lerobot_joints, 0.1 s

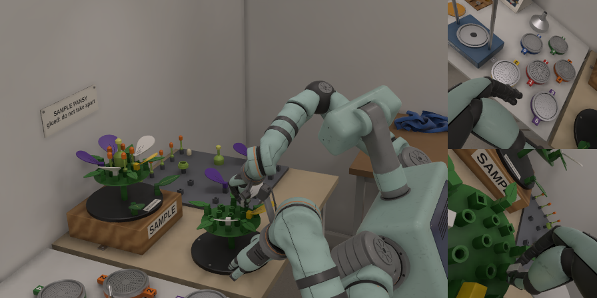R joints 143 41 -100 106 126 -116 141, 539 -50 892, -7 -28 -96, 95 -32 2, 1, tips 13 31 104, 13 51 105, 5 37 57. L joints 159 147 -77 134 -99 123 -108, 329 353 1038, 36 -80 -48, -52 -60 62, 81, tips 13 10 103, 18 -89 104, 3 -89 105. Torso joints 75. Base. Camera -77 1222 1680, 43 -81 -41, -89 -46 -3
{"right_j1.pos": 143.4, "right_j2.pos": 40.8, "right_j3.pos": -100.0, "right_j4.pos": 105.5, "right_j5.pos": 125.7, "right_j6.pos": -116.4, "right_j7.pos": 141.1, "right_grip.pos": 1, "right_thumb_x.pos": 12.9, "right_thumb_y.pos": 30.5, "right_thumb_z.pos": 104.4, "right_index_x.pos": 13.0, "right_index_y.pos": 50.9, "right_index_z.pos": 105.4, "right_middle_x.pos": 5.3, "right_middle_y.pos": 36.5, "right_middle_z.pos": 57.2, "left_j1.pos": 159.4, "left_j2.pos": 146.9, "left_j3.pos": -77.3, "left_j4.pos": 133.9, "left_j5.pos": -99.1, "left_j6.pos": 122.8, "left_j7.pos": -108.2, "left_grip.pos": 100, "left_thumb_x.pos": 12.7, "left_thumb_y.pos": 10.3, "left_thumb_z.pos": 103.3, "left_index_x.pos": 17.8, "left_index_y.pos": -89.0, "left_index_z.pos": 104.3, "left_middle_x.pos": 3.4, "left_middle_y.pos": -89.5, "left_middle_z.pos": 105.3, "t1.pos": 75.5, "forward.pos": 0.0, "left.pos": 0.0, "turn_left.pos": 0.0}

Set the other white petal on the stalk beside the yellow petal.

{"right_j1.pos": 143.3, "right_j2.pos": 40.7, "right_j3.pos": -100.1, "right_j4.pos": 105.5, "right_j5.pos": 125.7, "right_j6.pos": -116.4, "right_j7.pos": 141.1, "right_grip.pos": 0, "right_thumb_x.pos": 13.4, "right_thumb_y.pos": 31.5, "right_thumb_z.pos": 104.4, "right_index_x.pos": 13.0, "right_index_y.pos": 49.9, "right_index_z.pos": 105.9, "right_middle_x.pos": 5.2, "right_middle_y.pos": 36.4, "right_middle_z.pos": 57.4, "left_j1.pos": 159.4, "left_j2.pos": 146.9, "left_j3.pos": -77.3, "left_j4.pos": 133.9, "left_j5.pos": -99.1, "left_j6.pos": 122.8, "left_j7.pos": -108.2, "left_grip.pos": 100, "left_thumb_x.pos": 12.7, "left_thumb_y.pos": 10.3, "left_thumb_z.pos": 103.3, "left_index_x.pos": 17.8, "left_index_y.pos": -89.0, "left_index_z.pos": 104.3, "left_middle_x.pos": 3.4, "left_middle_y.pos": -89.5, "left_middle_z.pos": 105.3, "t1.pos": 75.5, "forward.pos": 0.0, "left.pos": 0.0, "turn_left.pos": 0.0}
